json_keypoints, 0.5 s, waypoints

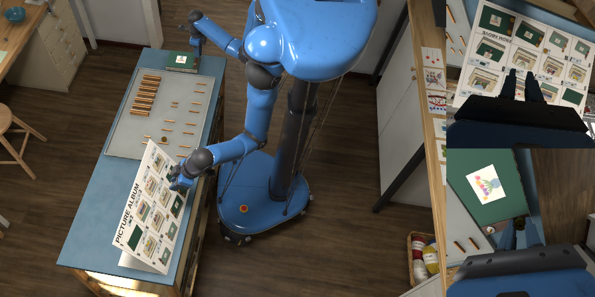R 371 -421 57, 0 0 -100, -20 -98 0, 22. L 370 423 210, 50 0 -87, 0 100 0, 22. Base. Camera 155 1089 1510, 3 -54 -84, -100 -6 1
{"right": {"points": [371.6, -421.0, 177.1, 375.4, -400.4, 57.1, 366.8, -441.7, 57.1]}, "left": {"points": [310.5, 423.0, 314.2, 370.3, 443.8, 210.1, 370.1, 401.7, 210.1]}, "base": [0.0, 0.0, 0.000]}

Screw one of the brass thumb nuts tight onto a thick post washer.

{"right": {"points": [371.8, -420.5, 174.9, 382.4, -394.1, 54.9, 360.2, -446.8, 55.0]}, "left": {"points": [310.8, 422.8, 314.9, 370.3, 443.4, 210.7, 370.2, 401.3, 210.8]}}
